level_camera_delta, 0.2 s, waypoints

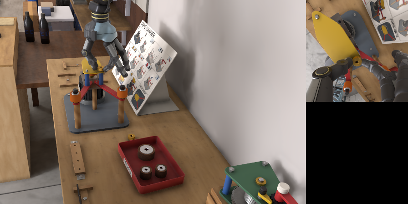R -160 529 1144, 0 100 0, 97 -1 -25, 19, tips 0 -22 175, 30 97 175, 0 20 178, -30 106 172. Camera 1572, 4 51 86, 100 -7 0

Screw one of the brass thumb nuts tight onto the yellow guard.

R500499502500550500486t500520491i500498501m500469485r500503498
